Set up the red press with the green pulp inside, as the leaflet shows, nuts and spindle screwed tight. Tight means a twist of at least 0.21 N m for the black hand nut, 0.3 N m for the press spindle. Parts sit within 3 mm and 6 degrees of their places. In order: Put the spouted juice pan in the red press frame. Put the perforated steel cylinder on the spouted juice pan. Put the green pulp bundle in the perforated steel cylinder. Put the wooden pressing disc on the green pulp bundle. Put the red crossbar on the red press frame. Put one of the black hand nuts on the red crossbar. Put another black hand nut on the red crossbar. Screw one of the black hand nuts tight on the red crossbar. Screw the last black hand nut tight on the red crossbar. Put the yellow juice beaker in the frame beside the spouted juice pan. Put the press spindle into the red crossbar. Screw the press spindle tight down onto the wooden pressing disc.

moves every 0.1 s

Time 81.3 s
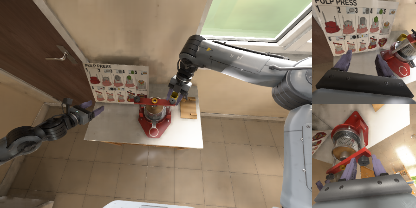C565 R523636316475588460585500447046e581548284 L420642314531562572592500460070e353567211 E504566

R500489500 L508496503496495502500
R500484501500498500500 L513494506493493502500
R500484500501496499503 L517492507490490503500
R501487500503492498500 L520490507488488504500
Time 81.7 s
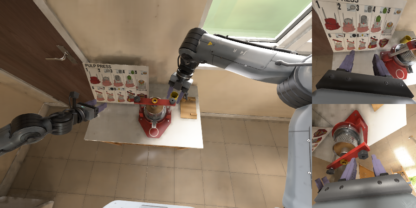C565 R523629316478589460587500451046e580544283 L427639316520571567596499472048e354569221 E504566

R502490501505487498500 L520489507488487503500
R502493501506485497500 L520489508488487503500
R501496501507484497500 L520489507488487503500
R501497501507484498500 L521489507488487502500e533488567
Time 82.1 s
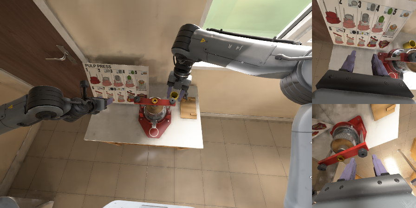C565 R524627317490593466596500473049e574538282 L436634319506582557600499491048e362569249 E504566

R500496501507484499500 L523490506487487501500e539476560
R499497501507484499500 L523490505487487501500e540470551
R499498502507485499500 L523490503487487501500e541467542
R499498502507485499500 L525492502488487500500e539465533
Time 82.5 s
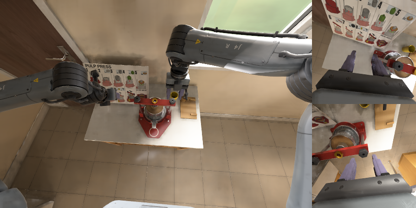C565 R524626317499597475600500497049e571533280 L446630321496592540599500511048e379557272 E504566

R499498501507484500500 L526492503488487499500e539466526
R499498501507484501500 L526491502488488498500e537469520
R499498502507485501500 L527492502488488497500e535472515
R498498502507485501500 L528493501488488497500e534474512
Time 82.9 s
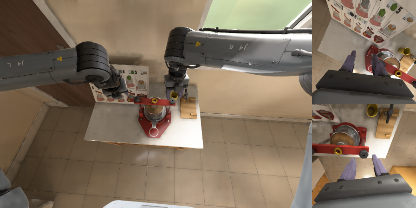C565 R523624318503599486598500521049e571528278 L458626322493597522595500530048e395543281 E504566

R498498502507484502500 L529494500489488496500e533476509
R498499502507484503500 L529495500489488495500e531479507
R498499502507484503500 L528496500489488495500e529483505
R497498502506486502500 L524496500491490496500e523489504
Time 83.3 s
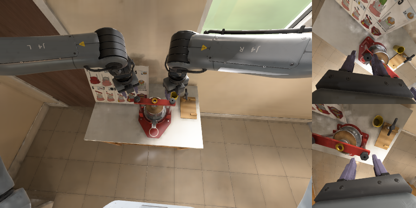C565 R522624319502600497589500545049e574525276 L471624322497600504588500547048e410534285 E504566

R498499501504490502500 L518497500494493497500e514497504
R499500500502494502500 L510499500497496498500e506501503
R500500500501497501500
hold
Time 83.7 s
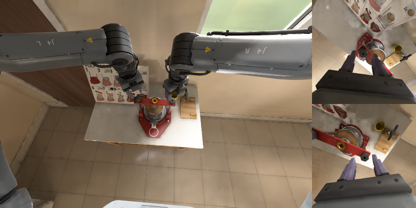C565 R522624319500600500585500552049e576524275 L475624322500600500586500552048e414533286 E504566

L500500500
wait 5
R499500501
hold
hold
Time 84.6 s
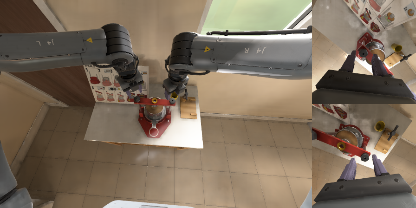C565 R522624319500600500585500552049e576524275 L475624322500600500586500552048e414533286 E504566

hold
R501504499 L500504499
R502508497 L501508498
R503514495 L503514495
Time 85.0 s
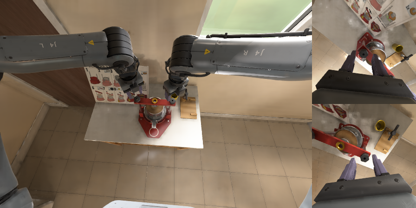C565 R522626319500600500585500552049e576525275 L475626322500600500586500552048e414534286 E504566

R504519494 L504519494
R503521496 L503521495
R501520498 L501520498
R500515499e497506503 L500515499
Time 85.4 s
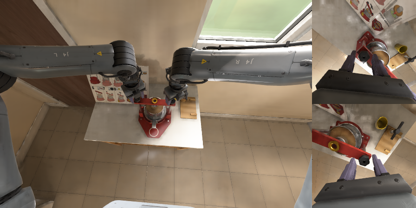C565 R523635317500600500585500552049e577529278 L476635320499600500586500552048e415539289 E504566

R500509500 L500509500
R500504500 L500505500
hold
hold
R500500500500500500460 L500499500500500500460
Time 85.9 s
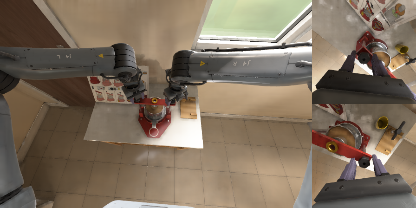C565 R523637317500600500585500552049e577530278 L476637320500600500586500552048e415541289 E504566

R500500500500500500460 L500499500500500500460
R500500500500500500460 L500500500500500500460
hold
R500500500500500500463
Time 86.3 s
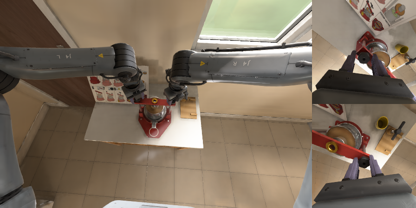C565 R523637317500600500585500552032e577530278 L476637320500600500586500552041e415541289 E504566

L500500500500500500460
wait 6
R500501500 L500501500
hold
R500502500
hold
hold
R500502500500523500500 L500501500500520499500e502495499
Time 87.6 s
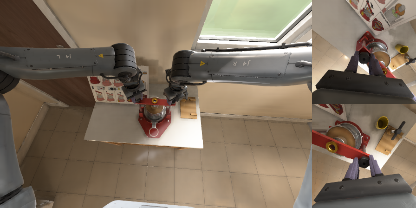C565 R523637317500600500588500548032e577530278 L476637320500600500588500548031e415541289 E504566

R501502500500545500500 L500501500500540499500
R501502500500551500500 L500501500500547500500
R501502500499552500500 L500501500500548500500e505489497
R501502500499553500500 L500501500500547500500
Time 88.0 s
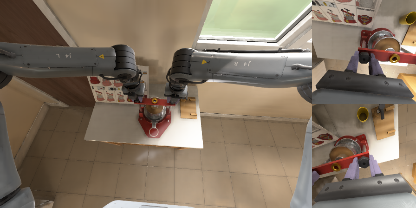C565 R524637317500600500596500472032e580536280 L476637320500600500598500478031e416536288 E504566

R501502499500553500500e506512503 L500501500500547500500
R501502499500553500500 L500501500500548500500
R500501499500553500500 L500501500500547500500
R500501499500553500500 L500501500500547500500e502497499
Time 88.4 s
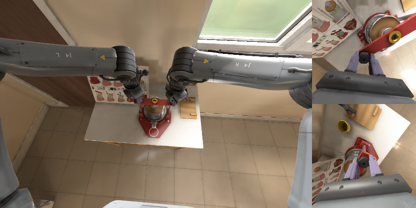C565 R524637317500600500546500411032e583541281 L476637320500600500558500419031e419532287 E504566

R500501499500552500500e502504501 L500501500500547500500
R500501499500553500500e500499500 L500501500500547500500e502497499
R500501499500553500500e501501500 L500501500500548500500e499503501
R500501499500552500500e500500500 L500501500500547500500
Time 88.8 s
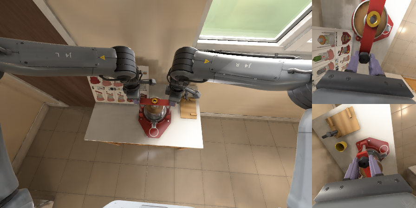C565 R524637317500600500477500403032e584542281 L476637320500600500497500400031e419532287 E504566

R499501499500552500500e500502501 L500501500500547500500e499502501
R499501499500552500500e499499500 L500501500500548500500
R499501499500552500500e499500500 L500501500500547500500
R499501499500552500500 L500501500500547500500
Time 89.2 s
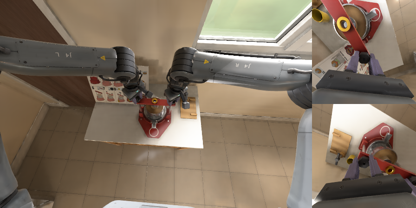C565 R524637316500600500409500458032e584542281 L476637320500600500425500434031e420530286 E504566

R499501499500548500500 L500501500500544500500
R499501500500529500500 L500501500500527500500
R500501500500510500500 L500501500500509500500
hold
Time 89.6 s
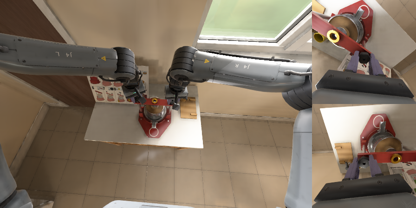C565 R523637316500600500400500493032e585546282 L476637320500600500407500462031e422527285 E504566

hold
R500501500500500500514 L500501500500499500514
R500501500500500500507 L500501500500499500507
hold
hold
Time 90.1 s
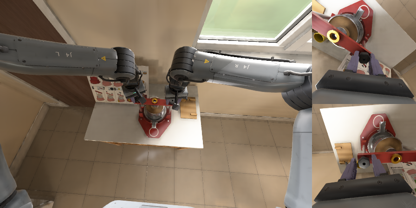C565 R523637316500600500400500494040e585546282 L476637320500600500407500462034e422527285 E504566

hold
hold
R500500500500496500500e499495499 L500499500500496500500
R500500500500477500500e497492499 L500499500500477500500
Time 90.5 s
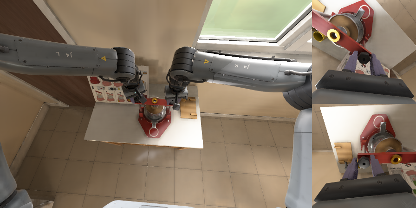C565 R523637316500600500401500486039e584545282 L476637320500600500411500455038e422528285 E504566

R500500500500457500500 L500500500500457500500
R500500500500449500500 L500501500500449500500
R500500500500448500500e495487497 L500500500500447500500
R500499500500448500500 L500500500500447500500
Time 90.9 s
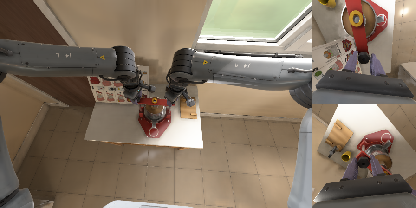C565 R523637316500600500439500421039e583541281 L476637320500600500469500405038e418533287 E504566

R500500500500448500500 L500500500500447500500
R500500500500448500500e494487497 L501500500500447500500
R500500500500448500500 L500500500500447500500
R500500501500448500500 L500500500500447500500
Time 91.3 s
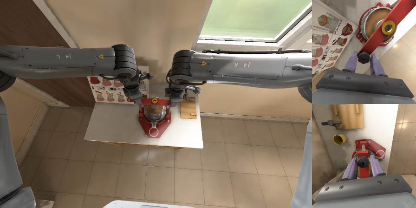C565 R523637316500600500515500401039e580535280 L476637320500600500548500412038e415539288 E504566

R500500500500448500500e492486496 L500500500500447500500e497509502
R500500500500448500500 L500500500500447500500
R500500500500448500500 L500500500500447500500
R500500500500448500500 L500500500500448500500e500504501
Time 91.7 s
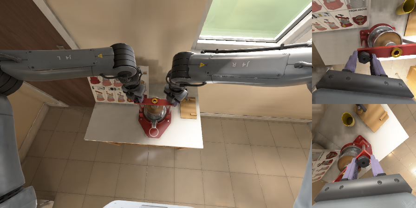C565 R523637316500600500582500443039e577530278 L476637320500600500597500475038e413543289 E504566

R500499500500448501500e497495498 L500500500500447500500e502497499
R500500501500448501500e504502500 L500500500500447500500
R500500501500448500500 L500500499499447500500e501499500
R500500500500448500500e499500500 L500500500499447500500
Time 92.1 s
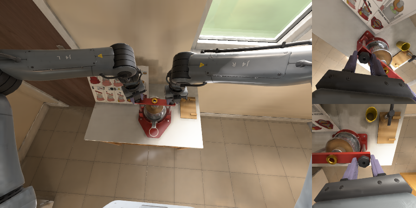C565 R523637316500600500598500520039e575528278 L476637320500600500584500554038e414543289 E504566

R500500500500447500500e503502501 L500499500500447500500e500501500
R501500500500447500500e502502501 L500501499500447500500e501497499
R500499501501448500500 L500500500500448500500
R499500500500448501500e500499499 L500500500500447500500e501501500
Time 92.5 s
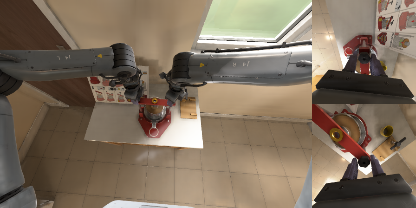C565 R523637317500600500553500585039e575528277 L476637320501600500518500598038e413543289 E504566

R500500500500448500500e503503501 L500500500500447500500e502497500
R500501500500448500500e501502501 L500499500500447500500
R500500500500448500500e501502501 L500500500499447500500e501499500
R500500500500448500500 L500500500499447500500
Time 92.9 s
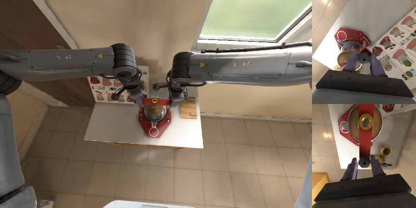C565 R523637316500600500476500597039e576529278 L476637320500600500440500580038e414543289 E504566

R500500501500448500500e499499500 L501499501500447500500e499504501
R500500500500448500500 L500501500500447500500e502499500
R500500500500451500500 L500500500500451500500e501497499
R500500500500470500500 L500500500500470500500
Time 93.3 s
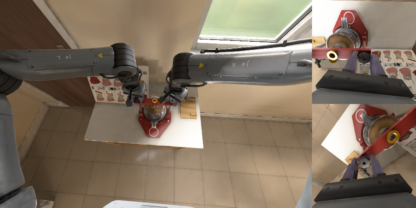C565 R523637317500600500416500555039e574526277 L476637320500600500402500518038e414543289 E504566

R500500500500490500500 L499500500500490500500
L500500500
R500500500500501500461 L500500500500500500461
hold
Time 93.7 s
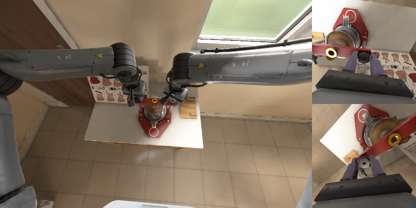C565 R523637317500600500415500552039e574526277 L476637320500600500401500514038e413543289 E504566

L500500500
hold
hold
hold
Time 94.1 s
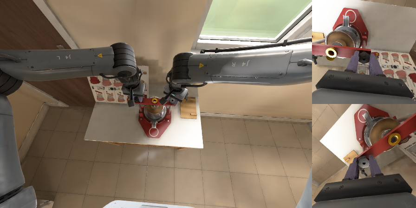C565 R523637317500600500415500552032e574526277 L476637320500600500401500514031e413543289 E504566

R500500500500503500500 L500500500500504500500
R500500500500522500500 L500500500500523500500
R500500500500542500500 L500500500500543500500e503490498
R500500500500551500500 L500500500500551500500
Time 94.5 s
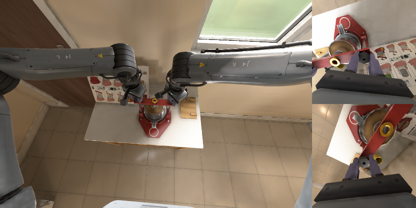C565 R523637317500600500445500584032e575528278 L476637320500600500417500556031e414541289 E504566

R500500500500552500500 L500500500500553500500
R500500500500552500500 L500500500500553500500e505488497
R500500500500552500500 L500500500500553500500
R500500500500552500500 L500500500500553500500
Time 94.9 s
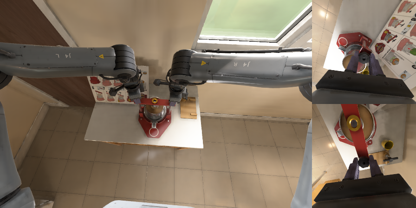C565 R523637317500600500522500597032e579535280 L476637320500600500484500599031e416536288 E504566

R500500500500553500500 L500500500500553500500e506488497
R500500499500552500500 L500500500500553500500
R500500499500552500500 L500500500500553500500
R500500499500553500500 L500500499500553500500e502497499
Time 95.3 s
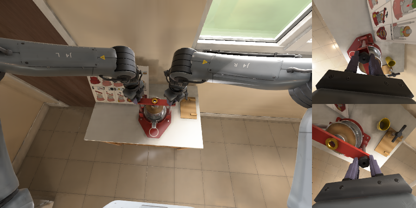C565 R523637317500600500586500551032e583541281 L476637320500600500562500579031e419532287 E504566

R500500499500552500500 L500500499500553500500
R500500499500552500500e501501500 L500500499500553500500e499501500
R500500499500552500500e499496499 L500500499500553500500
R500500499500552500500e500498500 L500500499500553500500e499501500
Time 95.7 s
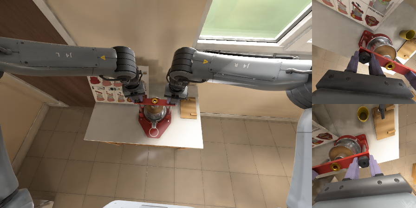C565 R523637317500600500596500473032e583543281 L476637320500600500600500509031e419531286 E504566

R500500499500552500500e500500500 L500500499500553500500
R500500499500552500500e501502500 L500500499500553500500e499502501
R500500499500552500500e500499500 L500500499500553500500
R500500499500552500500 L500500499500553500500e499500500
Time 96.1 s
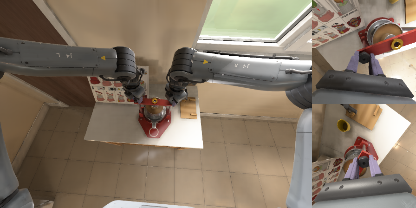C565 R523638317500600500547500412032e583543282 L476637320500600500574500433031e419531287 E504566

R500500499500553500500e499499500 L500500499500553500500
R500500499500553500500e499499500 L500500499500553500500e498502500
R500500500500552500500e499499500 L500500499500553500500
R500500500500552500500e499499500 L500500499500553500500e498502500
